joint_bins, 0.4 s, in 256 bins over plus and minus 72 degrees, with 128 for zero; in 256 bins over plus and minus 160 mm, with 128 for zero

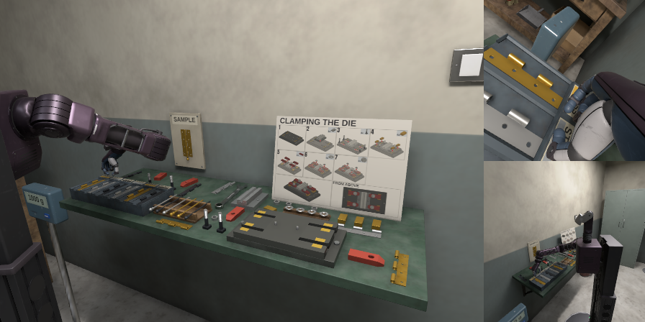R joints 50 44 -58 100 76 -66 -12, 478 -103 63, -15 -2 -99, 52 85 -9, 13, tips 14 21 91, 14 57 92, 5 36 62, -8 34 55, -18 33 50. Torso joints 712. Base. Camera -742 -631 469, 96 -2 -29, -3 -100 -5

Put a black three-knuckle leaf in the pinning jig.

137 112 132 87 133 133 101 39 128 128 128 128 128 128 128 128 128 128 128 128 128 128 128 128 128 128 128
